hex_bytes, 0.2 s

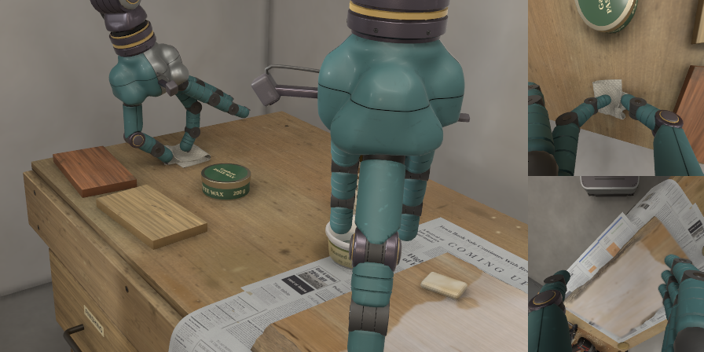R 116 365 615, 0 100 0, 17 0 99, 202, tips 0 -119 232, 37 116 235, 0 116 235, -37 116 235. L -174 561 1429, 28 94 18, -79 33 -51, 21, tips 0 26 232, 37 -159 211, 0 -23 234, -37 -164 207. Camera 598, 1 40 92, 100 -3 0

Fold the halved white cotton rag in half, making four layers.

80080180080080080000080080080080080080080080080080080080086D8307EC800800800E25800800800800800800800800800800800800
